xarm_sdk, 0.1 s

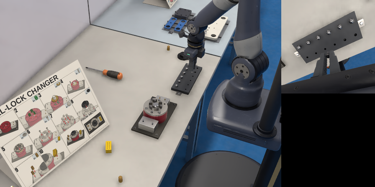R 310 -96 83, 0 -1 -100, -18 -98 1, 9. Base. Camera 5 1190 1069, 30 -69 -66, -91 -40 0
arm.set_servo_cartesian([309.7, -96.5, 82.7, 179.4, 0.0, -10.4])
arm.set_gripper_position(73)
base.move(0.0, 0.0, 0.0)

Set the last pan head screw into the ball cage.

arm.set_servo_cartesian([313.8, -62.9, 94.5, 179.8, 0.2, -3.9])
arm.set_gripper_position(0)
base.move(0.0, -0.1, 0.0)
